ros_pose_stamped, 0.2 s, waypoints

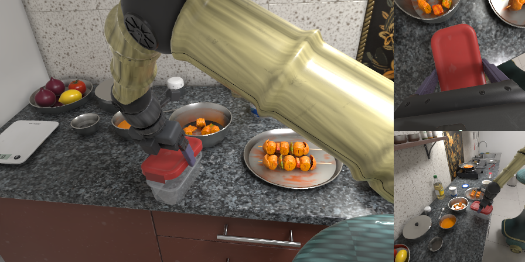R 447 440 91, 32 -16 -93, -27 -96 7, 97. Camera -146 234 583, 81 19 -56, 18 -98 -8
pose: {position: {x: 0.4473, y: 0.4404, z: 0.0912}, orientation: {x: 0.975, y: -0.126, z: 0.171, w: 0.059}}
gripper: {position: 0.0973}

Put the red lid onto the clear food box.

pose: {position: {x: 0.4475, y: 0.4405, z: 0.0799}, orientation: {x: 0.975, y: -0.126, z: 0.171, w: 0.059}}
gripper: {position: 0.0940}
